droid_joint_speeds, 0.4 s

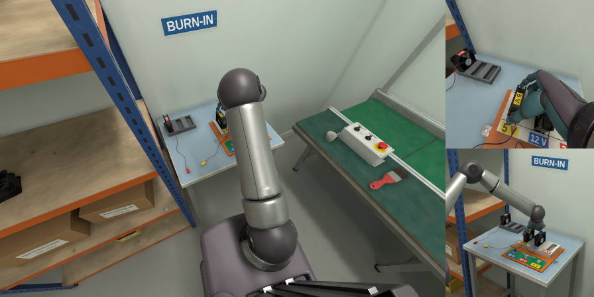R joints -2 52 -30 81 -96 -59 113, 661 -29 89, -9 49 -87, 99 17 -1, 55, tips 15 -3 125, 15 88 126, 7 45 63, -10 43 56, -22 42 51. Torso joints 630. Base. Camera 14 134 707, 57 -15 -80, -26 -97 0

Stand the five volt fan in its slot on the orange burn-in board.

[0.00, 0.00, 0.00, 0.00, 0.00, 0.00, 0.00, 0.57, 0.000, -0.024, -0.004, -0.001, 0.030, 0.000, 0.000, 0.000, 0.000, 0.000, 0.000, 0.000, 0.000, 0.000, 0.000, 0.000, 0.000, 0.000, 0.000]
